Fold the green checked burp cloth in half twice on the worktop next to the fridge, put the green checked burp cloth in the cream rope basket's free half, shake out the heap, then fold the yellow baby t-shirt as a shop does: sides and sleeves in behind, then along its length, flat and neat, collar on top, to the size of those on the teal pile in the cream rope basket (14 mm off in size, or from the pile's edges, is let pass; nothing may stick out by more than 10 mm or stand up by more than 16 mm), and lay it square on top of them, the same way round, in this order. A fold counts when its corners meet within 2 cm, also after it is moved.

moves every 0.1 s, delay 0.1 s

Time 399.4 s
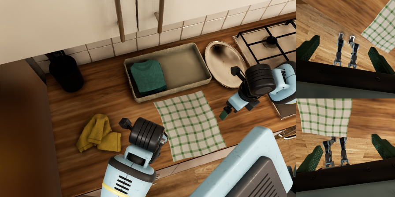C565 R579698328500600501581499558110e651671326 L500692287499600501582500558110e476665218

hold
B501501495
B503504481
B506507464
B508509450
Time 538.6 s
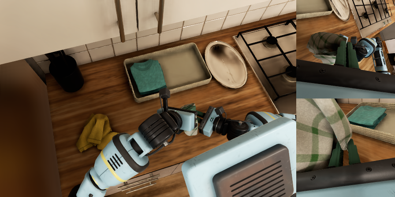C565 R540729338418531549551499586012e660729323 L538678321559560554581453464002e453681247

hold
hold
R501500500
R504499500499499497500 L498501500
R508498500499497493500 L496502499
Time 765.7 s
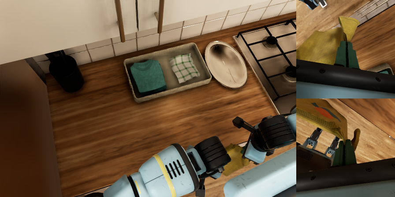C565 R582701289500600500547500588002e658637303 L540701277500600500412500547002e472643240

R499522504 L499522504
R499518506 L498518506
R498514508 L497514508
R496511514 L496511514e501504505
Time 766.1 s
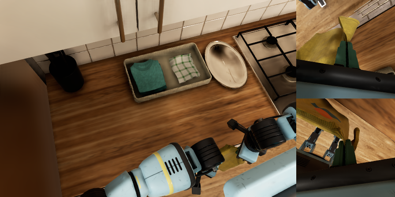C565 R582710291500600500547500588002e657642306 L539710279500600500412500548002e471647243

R494510520e495506504 L494510520e503504507
R493508525 L492508525
R492506528 L492506527
R493505526 L492505526
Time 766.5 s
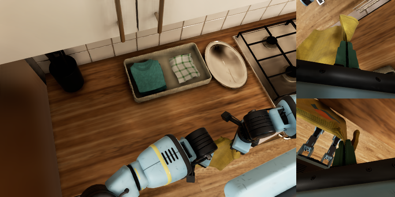C565 R579714301500600500547500588002e655645308 L537714288500600500412501548002e472650246

R493502525 L492502525
R493499524 L493500523
R493498523e492502501 L493498523
R493497523e492501500 L493496523e507498507
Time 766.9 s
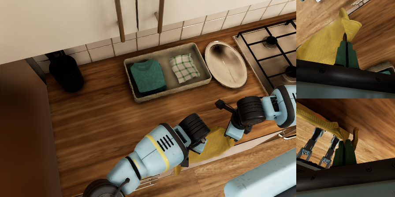C565 R576715312500600499547501588002e653649310 L533715299500600500412500548002e473653250

R493496522 L493495522e507499507
R494494520 L494494521e506501507
R495495518 L495496518e506500506
R496496514 L496496513e505500505
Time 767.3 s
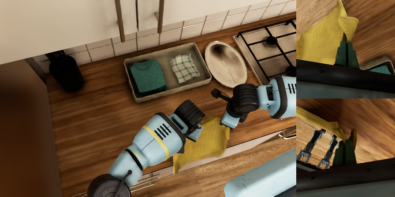C565 R573713321500600499547501588002e650650311 L531713308500600500412500548002e476653253

R497495509 L497495509
R499497504 L498497504
L500499501
R500500500
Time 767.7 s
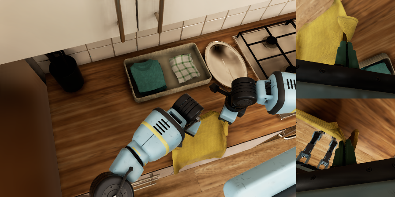C565 R572711324500600500547500588002e648650311 L529711312500600500412500548002e477653254

hold
hold
hold
hold
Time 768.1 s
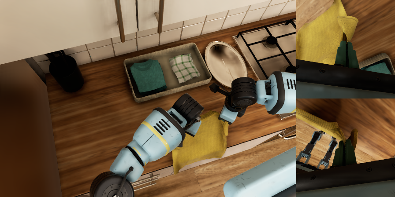C565 R572711324500600500547500588002e648650311 L530711312500600500412500548002e477653254

hold
hold
hold
hold
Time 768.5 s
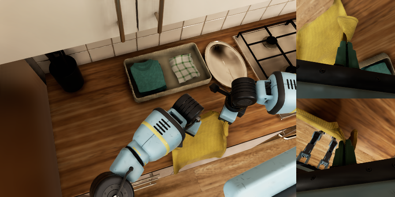C565 R572711324500600500547500588002e648650311 L530711312500600500412500548002e477653254

hold
hold
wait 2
R500499500 L500499500
R500498500 L500498500
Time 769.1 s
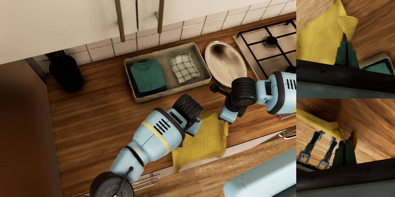C565 R572711324500600500547500588002e648650311 L530711312500600500412500548002e477653254

Re500503501 Le499503501
Re500507502 L500499500e498508502
R500500500e500510503 Le498511502
Re501510503 Le498511502
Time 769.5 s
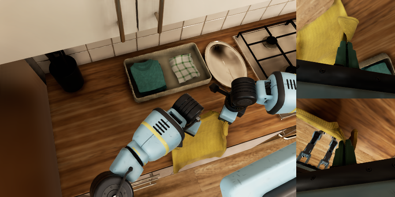C565 R572712324500600499547501588002e648652311 L530712312500600500412500548002e477655255

Re501510502 L500496500e499510501
Re500513502 Le499514502
Re499516502 Le500516503
Re499513500 Le501514501
